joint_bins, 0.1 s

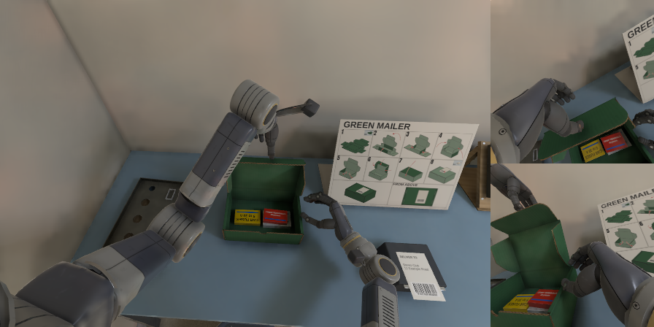R joints 7 -9 16 83 102 -56 -57, 467 -162 896, 43 81 -40, 85 -21 49, 33, tips 18 24 124, 21 72 125, 4 72 125, -13 73 122, -27 75 109. L joints -15 51 -21 85 4 -99 39, 552 -40 1070, -3 -17 -99, -100 0 3, 50, tips 15 -14 124, 21 -79 126, 4 -80 126, -12 -80 122, -27 -82 109. Torso joints 645. Base. Camera 108 4 1503, 65 4 -75, 6 -100 0

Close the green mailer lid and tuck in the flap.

128 128 128 128 128 128 128 137 127 127 128 128 128 128 128 128 128 128 128 128 128 128 128 127 125 128 130 128 126 129 133 128 128 128 128 128 128 128 128 128 128 128 128 128 128 128 128 128 128 128
